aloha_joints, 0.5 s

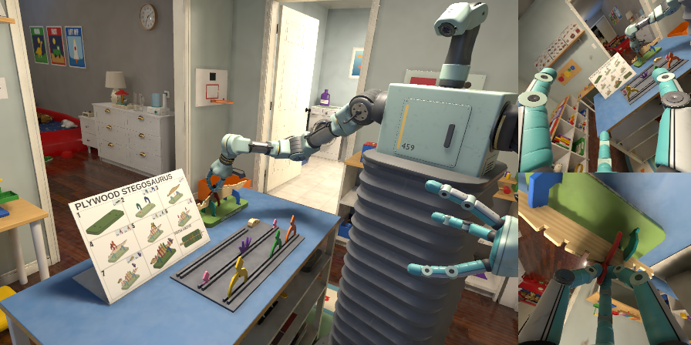R joints -15 51 32 85 62 -99 -10, 276 -741 141, 9 -40 -91, 96 28 -3, 1, tips 0 -12 146, 5 5 145, -5 4 145. L joints 71 69 -90 111 -14 46 142, 437 148 415, 12 -99 -7, -98 -11 -16, 142, tips 0 82 147, 71 -41 147, -71 -41 147. Torso joints 488. Base. Camera 989 287 652, -65 -69 -32, -74 67 7
[1.240, 1.202, -1.569, 1.939, -0.253, 0.806, 2.473, 1.00, 0.000, 0.082, 0.147, 0.071, -0.041, 0.147, -0.071, -0.041, 0.147, -0.268, 0.894, 0.564, 1.480, 1.089, -1.723, -0.180, 0.01, 0.000, -0.012, 0.146, 0.005, 0.005, 0.145, -0.005, 0.004, 0.145, 0.488, 0.000, 0.000, 0.000]

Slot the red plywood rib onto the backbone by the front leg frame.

[1.241, 1.202, -1.569, 1.938, -0.253, 0.806, 2.473, 1.00, 0.000, 0.082, 0.147, 0.071, -0.041, 0.147, -0.071, -0.041, 0.147, -0.261, 0.893, 0.554, 1.471, 1.084, -1.715, -0.184, 0.08, 0.000, 0.005, 0.137, -0.014, -0.008, 0.131, 0.014, -0.008, 0.130, 0.488, 0.000, 0.000, 0.000]
